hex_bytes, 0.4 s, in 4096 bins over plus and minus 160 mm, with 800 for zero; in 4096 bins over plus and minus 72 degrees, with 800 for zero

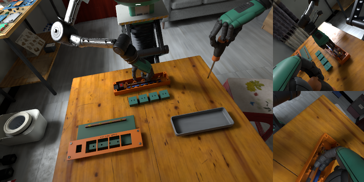R -30 506 509, -21 98 -4, 96 21 17, 46, tips 15 16 125, 24 77 126, 7 77 125, -10 40 66, -21 39 59. L 276 309 458, -3 100 -4, 100 3 1, 24, tips 14 -27 124, 23 -65 125, 6 -67 126, -10 -43 56, -21 -38 54. Base. Camera 1237, -8 77 64, 99 10 0

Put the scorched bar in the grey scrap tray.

80181D8A88017FD7F084A800800800800800800800800800800800800800800800800800800800800800E6E800800800800800800800800800800800800800800800800800800
